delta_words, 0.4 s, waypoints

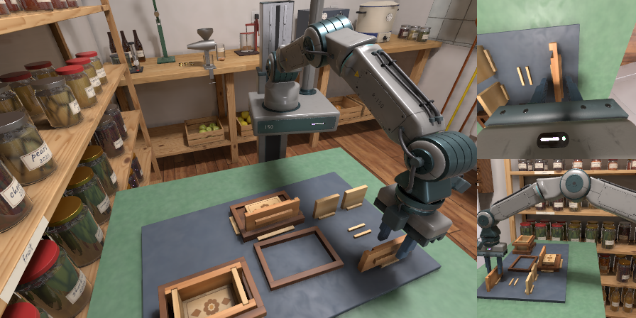R 303 448 307, 0 100 0, 33 0 -94, 36. Base. Camera 516, -3 57 82, 100 5 0

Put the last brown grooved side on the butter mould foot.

R right 0 tipaway 0 close 36 B500500500
